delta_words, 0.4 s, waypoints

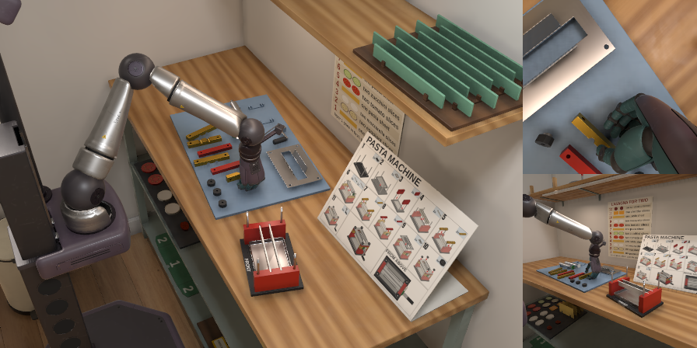R -60 1253 1467, -38 66 65, 41 75 -52, 21, tips 16 28 124, 20 68 125, 4 60 123, -12 65 121, -27 67 109. Base. Camera 1290, -1 65 76, 100 1 0

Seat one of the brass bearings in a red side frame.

R right 6 up 2 near 10 tipaway 0 open 14t500496500i501502501m500519504r500506501l500504500 B499499500
